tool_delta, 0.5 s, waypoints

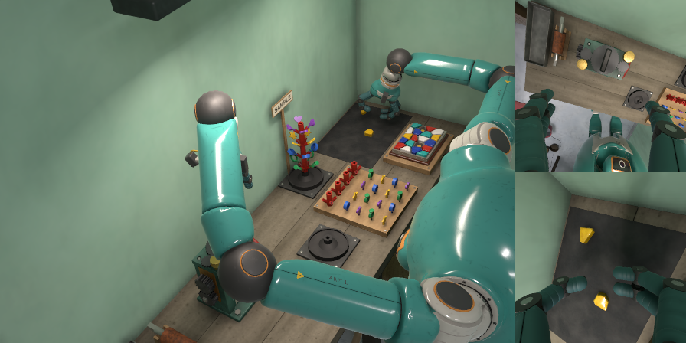R 245 1037 1505, -25 93 29, 93 31 -21, 32, tips 0 -25 130, 12 24 131, -12 24 131. L -143 772 842, 0 100 0, 34 0 94, 126, tips 0 75 145, 12 -74 147, -12 -74 147. Base. Camera 1080, -8 63 77, 99 13 0

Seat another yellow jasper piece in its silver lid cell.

R521488513472493591499t500500500i500500500m500500500 L500500500 B500500500
